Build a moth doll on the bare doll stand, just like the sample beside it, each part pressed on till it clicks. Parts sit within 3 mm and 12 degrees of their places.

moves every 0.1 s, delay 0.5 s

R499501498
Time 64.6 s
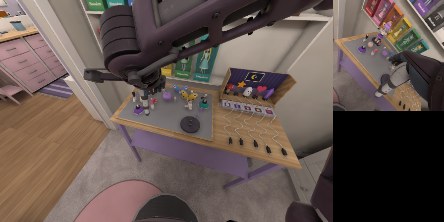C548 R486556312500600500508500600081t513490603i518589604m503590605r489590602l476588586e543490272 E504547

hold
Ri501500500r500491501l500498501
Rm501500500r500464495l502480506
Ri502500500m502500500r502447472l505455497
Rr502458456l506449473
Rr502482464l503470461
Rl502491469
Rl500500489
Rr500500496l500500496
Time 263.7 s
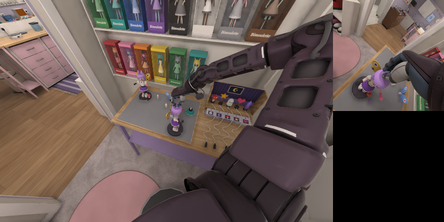C550 R510602346498600497404499526003t513532604i520546605m506549605r492536547l482535543e568519304 E469549

R497502500501500499500i499499500m499491496
R497505500
R497506499t500508497m499491495
Rt500510496i500498499
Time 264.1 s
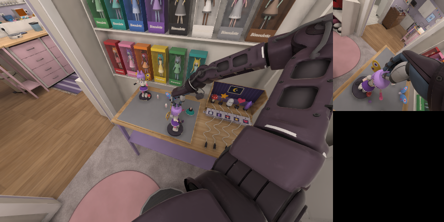C550 R510602346498600497404499526004t513532604i520547605m506549605r492536547l482535543e568519304 E469549

Rt499511496i500498499m500491495
Rt499512496
hold
R498503500
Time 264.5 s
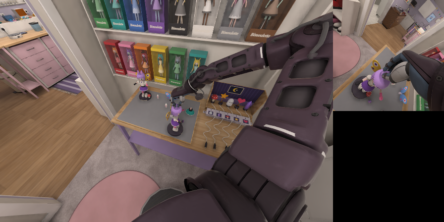C550 R510603346498600498404499526004t514531604i520547605m505548605r492536547l482535543e568519305 E469549

R498501500
R498499500
hold
R497499499
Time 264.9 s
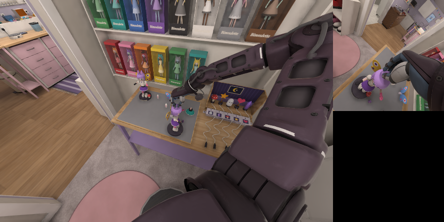C550 R510603346498600498404499526003t514531604i520546604m505549605r492536547l482535543e568519305 E469549

Rt499507498i500500501m499492496
hold
Ri500499500
hold
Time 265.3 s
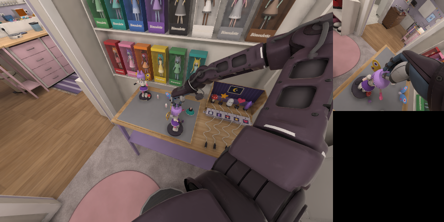C550 R510603346498600498404499526003t513532604i520546605m506549605r492536547l482535543e568519304 E469549

hold
hold
hold
Rt499508497i499498499m500491496
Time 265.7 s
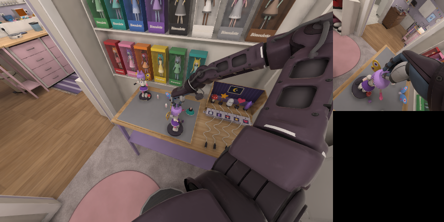C550 R510603346499600498403499526004t513532604i520547606m505549605r492536547l482535543e568519304 E469549

R498499499t499509497
R497498499501505500500
R497499499501510500500
R496499499501512499500
R496500498501512499500
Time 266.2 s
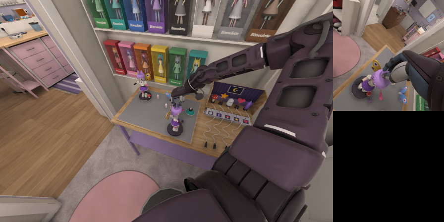C550 R510603346499600498403499526003t513532604i520546605m505549605r492536547l482535543e568519304 E469549

R496502499501508499500
R497505500
R498505500
Rt499510497
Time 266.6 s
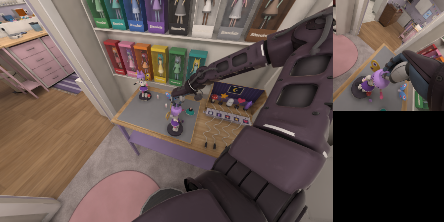C550 R510602346498600498407499536003t513532604i520546605m505549605r492536547l482535543e565515304 E469549

Rt499511496m499490495
hold
Rm500490495
R498500500i500498499
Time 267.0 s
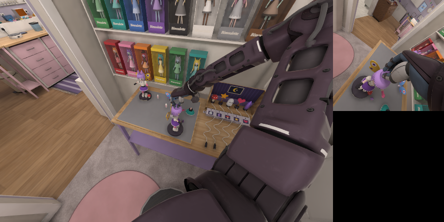C550 R510603346499600499409499542003t513532604i520546605m505549605r492536547l482535543e562512305 E469549

R498498499
R498497499
R497497499
hold
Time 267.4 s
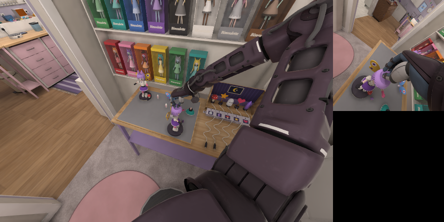C550 R510603346499600499409499542003t513532604i520546605m504549605r492536547l482535543e562512305 E469549

hold
hold
hold
hold
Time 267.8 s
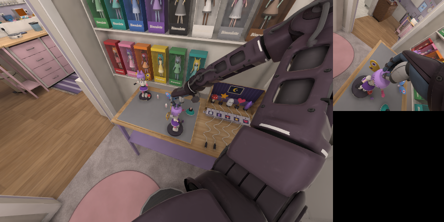C550 R510603346499600499409499542003t513532604i520546604m506549605r492536547l482535543e562512304 E469549

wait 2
R498499499501499500500t501511496i499499500
R498499500501494500500
R498499500502488500500
R499499500502485500500
R499500499502483500500
R498500499502483501500
R498501499502484501500t500509497m499491495e528543497
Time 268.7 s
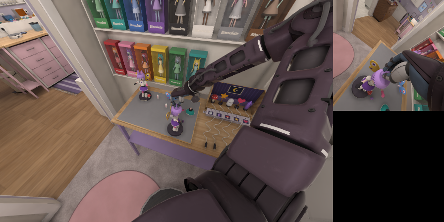C550 R510603346499600499409499541003t513532604i520546605m506549605r492536547l482535543e563513304 E469549

R498502500501490500500t500507498i500499500m499492496
R498505500
R497504499
Rm500492496
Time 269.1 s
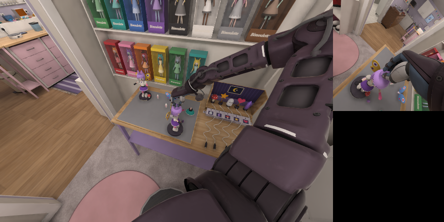C550 R510602346498600501402498520003t513532604i520546605m506549605r492536547l482535543e570521304 E469549

R497503499t499510497m500491496
Rt499511496i500499499
hold
R498502499t499510496m499492496
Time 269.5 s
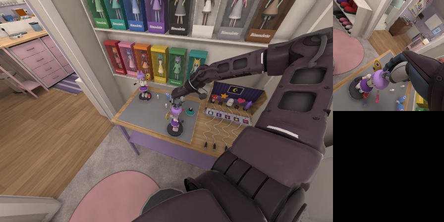C550 R510603346497600502400497508003t513531604i520546605m505549605r492536547l482535543e571525305 E469549

R498500499t499511496i499498500m499491496
R497498499m499490495
hold
R497499499
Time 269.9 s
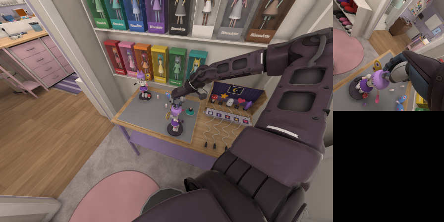C550 R510603346497600502400497509003t514531604i520546605m506549605r492536547l482535543e571525305 E469549

hold
hold
hold
hold
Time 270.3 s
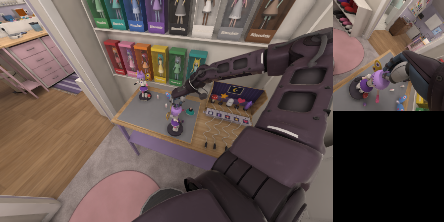C550 R510603346497600501400497509003t513532604i520546605m505549605r492536547l482535543e571525304 E469549

hold
R497500500500505499500
R496500500500510499500
R495500500500513499500
R495500500500512499500
R496503500500508499500
R497505500
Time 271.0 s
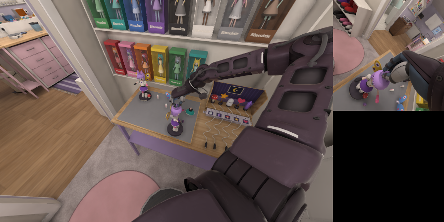C550 R510603346497600501400497509003t513532604i520546605m505549605r492536547l482535543e571524304 E469549

hold
hold
R498502500500495500500
R498502500500489500500
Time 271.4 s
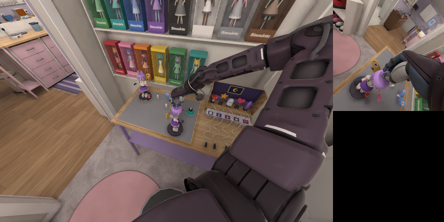C550 R509603346498600501403498525003t513532604i520546605m505549605r492536547l482535543e567518305 E469549

R499502500500486500500
R498501500500487500500t498509497m500491495
R498500499500492499500t498507498i500500499m500492496
hold
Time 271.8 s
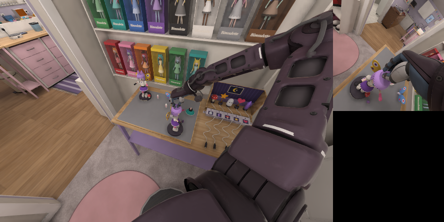C550 R509604346499600501403498526003t513532604i520546605m505549605r492536547l482535543e567519305 E469549

R497500499501499500500
R497500499t499508497
hold
hold
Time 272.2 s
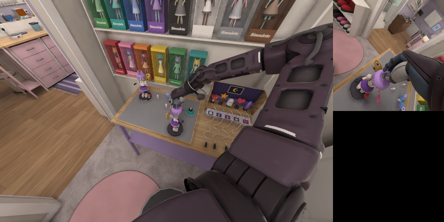C550 R509604346498600500400498509003t513532604i520546605m505549605r492536547l482535543e570525306 E469549

R497502499500500499500t500513496i499497500m500490495
R497505499t500517494i499495499m500488494
R497507499m499487493
R498508499t500516494m499488494
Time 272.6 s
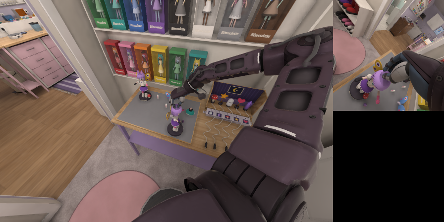C550 R510604346498600500400498507004t513531604i520546604m505549605r492536547l482535543e570526306 E469549

Rt500514495i500498499m499489495
Rt499512496i500499500m500491496
Rt499510497i499500500
Rt499509497i499500500m500492496
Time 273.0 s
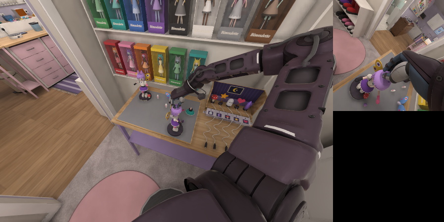C550 R509605346498600500400498507003t513532604i520546605m506549605r492536547l482535543e570526306 E469549

R498507499t498508497
R498508499t499514494i500496498m500489494
R498509499t501524489i499492496m499485492r500500501
R499510499t501527487i498491496m499483491
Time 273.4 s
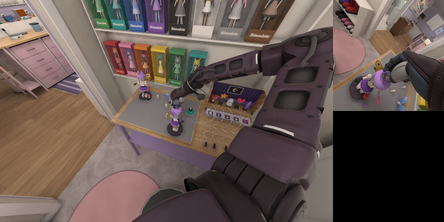C550 R509605347498600501400498507003t513532604i520546605m505549605r492536547l482535543e570526307 E469549

Ri498493497r500501500
Rt503527486i497489495m498485493
Ri498491496
hold
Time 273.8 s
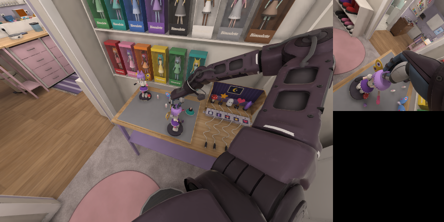C550 R509605347498600501400498507003t513532604i520545604m506549605r492536547l482535543e570526307 E469549

hold
R497506501
R497504501
R497502501
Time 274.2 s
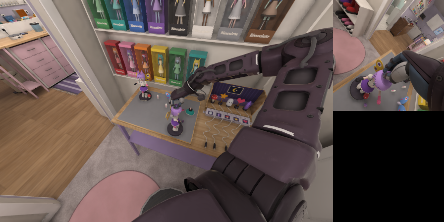C550 R509606347498600501400498507001t512533604i519543603m508550605r492536548l482535543e570527308 E469549

R497501500t503520491i498493497m496487495e515520495
Rt501507498i499498499m498496499
R497501499t500499500i500501500m501501500
Rt500497500i500503500m502503500
Rt500495500i500505500m502505499
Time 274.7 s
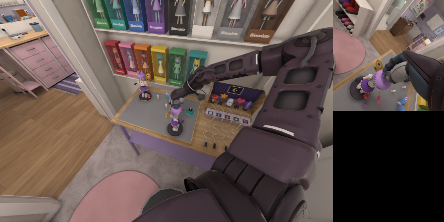C550 R509606346498600501400498507000t513534603i520543604m508550605r492536548l482535543e570526307 E469549

Rt500493500i501509501m500505499r500498503l500500501
Ri500510501m498502499r500500503l501498505
Ri500506501m497499500r500498505
R498494499t500495501i500506501m498502501r500500503l500499502
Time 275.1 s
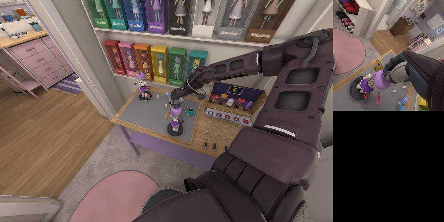C550 R509605346498600500400498507004t512532604i520544604m508552606r492536548l482535543e570526306 E469549

R498483499l500500501
R503473499500501500500r500500502l500500501
R512468500500503500500
R524472502500505500500l500500501
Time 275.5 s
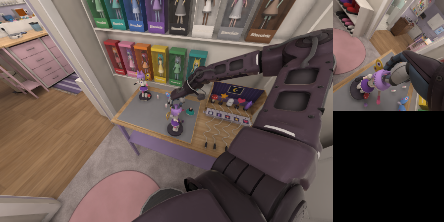C550 R509605346499600500400499507017t512525604i520554605m507556605r492536550l482533546e570526306 E469549

R535484503501505499500r500499501l500500502
R535496503500504499500
R528502502500503499500r500499501
R517503502500502499500
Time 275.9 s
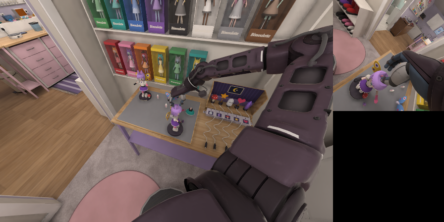C550 R511598346498600500400498508025t512521605i520558606m506558606r492535554l482533548e573523302 E469549

R506502501
hold
R498501500
hold
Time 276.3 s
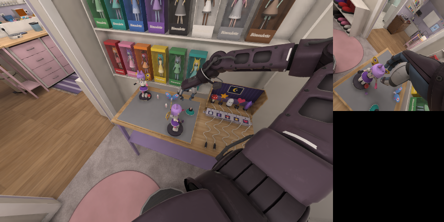C550 R524592347498600500401498514025t512521605i520558606m506558606r492534555l482533550e581525294 E469549

hold
B501500500
B506505500
B516513499
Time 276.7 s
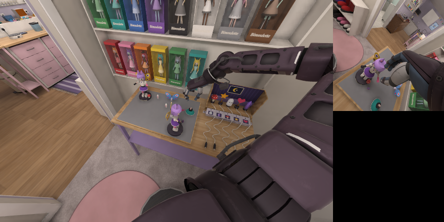C550 R528593348498600500401498515025t512521605i520558606m506558606r492533555l482533550e582526293 E469549

B527522498
B537530497
B544536497
B548539496
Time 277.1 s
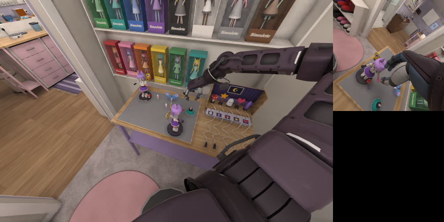C550 R528593348498600500401498515025t512521605i520558606m506558606r492533555l482533550e581525293 E469549

R497501502 B548539497
B545540499
R497508515 B537536501
B530527499
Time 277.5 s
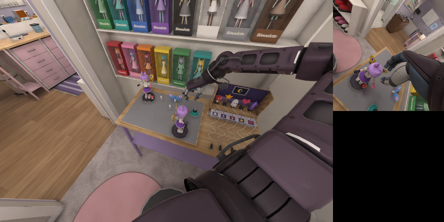C550 R527593348498600501401498515025t512521605i520558606m506558606r492533555l482533550e578525294 E469549

R506504505 B522518497
R515500496 B510507497
R515500494
R508500495
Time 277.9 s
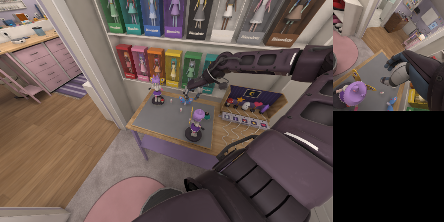C549 R529593352499600501401499515025t512521605i520558606m506558606r492533555l482533550e582530302 E469549

hold
hold
hold
hold
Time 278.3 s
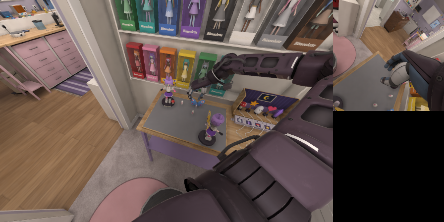C550 R536594352499600500401499515025t512521605i520558606m506558606r492533555l482533550e593531296 E469549

hold
hold
hold
hold
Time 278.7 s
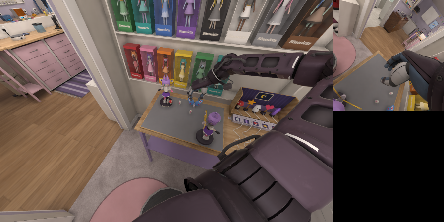C550 R535594352499600501401499515025t512521605i520558606m506558606r492533555l482533550e591531297 E469549

R506500507t500499500
R515501516
R523511526
R527524531
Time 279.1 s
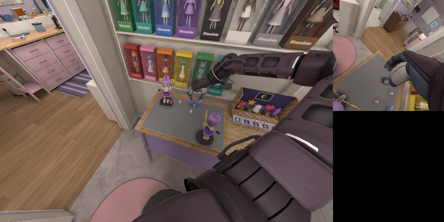C550 R535594352499600501401499515025t512521605i520558606m506558606r492533555l482533550e591531297 E469549

R531534531499502500500
R532538527499506500500e489512516
R533540519497514500500
R533540511496522500500
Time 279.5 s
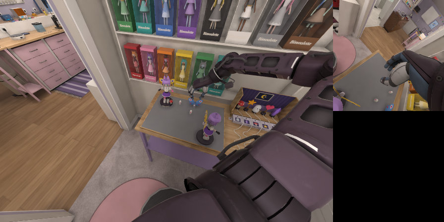C549 R539594356499600501401499515026t512520605i520558606m506558606r492533555l482533550e591535299 E469549

R535541501494526501500
R534538492495525502500
R527533488496522502500
R518526486497517503500
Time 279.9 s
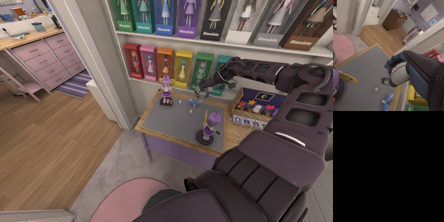C550 R551607367498600499402498520026t512520605i520558606m506558606r492533555l482533550e588543305 E469549

R517521486497515501500
R517522485496516501500
R521530482496520502500
R524539479496524504500
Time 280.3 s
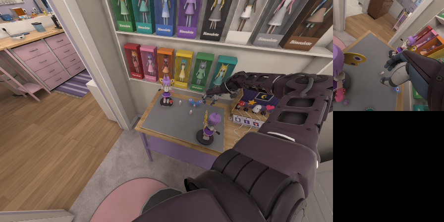C550 R565622367494600492414499552026t512520605i520558606m506558606r492533555l482533550e592552300 E469549

R522547480496526505500
R517550484496526505500
R510545490497518503500
R504534495499510501500
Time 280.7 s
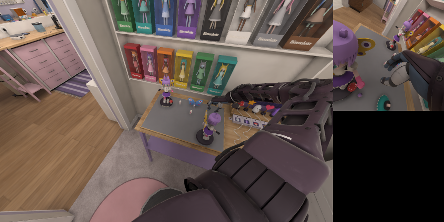C550 R572631361489599490428499570026t512520605i520558606m506558606r492533555l482533550e593549299 E469549

R500519498
hold
hold
hold
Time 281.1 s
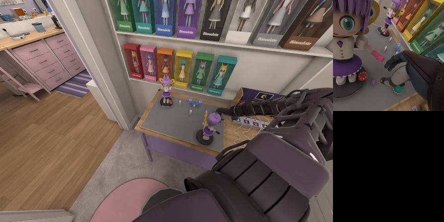C550 R579649354479597490456500590026t512520605i520558606m506558606r492533555l482533550e594559297 E469549

hold
hold
R500501501
hold
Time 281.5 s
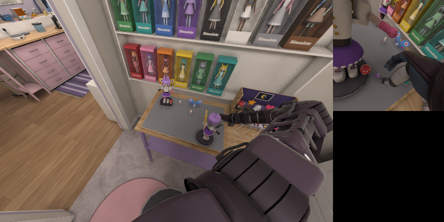C550 R580656353478597491461500592026t512520605i520558606m506558606r492533555l482533550e594564296 E469549

hold
hold
hold
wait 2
R495504498
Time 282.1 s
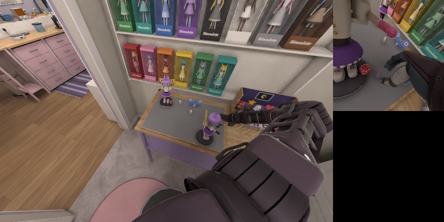C550 R580656354478597491461500592026t512520605i520558606m506558606r492533555l482533550e594564296 E469549

R491508496
R490510496
R492510497500500500500t501503500i500499500m500498500
R495513499t501507499i499496500m499496499r500501499l500500499
R497516499t500502500i500499500m500499500r499500500l501500500
R499515500t500506499i500497499m500497499l500500499
R499511500t500499500i500499500m500499500r500500501l501500500
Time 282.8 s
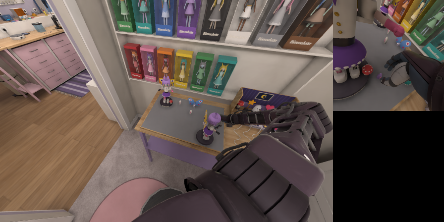C550 R578658353478597491461500592026t512520605i520558606m506558606r492533555l482533550e594565296 E469549

R499506500t500499500
hold
hold
Rt500504500i500494500m500495500
